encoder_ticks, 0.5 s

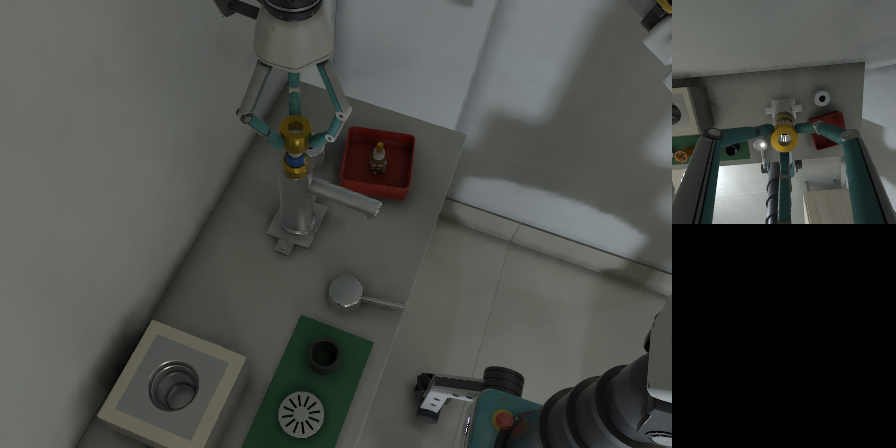R joints 107 37 -81 109 105 -103 -157, 548 -105 220, 0 -1 -100, -61 -79 0, 35, tips 0 -23 198, 21 12 199, -20 12 199. Torso joints 313. Base. Camera 369 355 840, 13 -49 -86, -95 -31 4
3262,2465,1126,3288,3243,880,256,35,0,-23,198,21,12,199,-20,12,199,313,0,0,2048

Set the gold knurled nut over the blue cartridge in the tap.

3226,2476,1110,3314,3206,909,262,20,0,-4,193,-4,-3,189,5,-3,189,313,0,0,2048
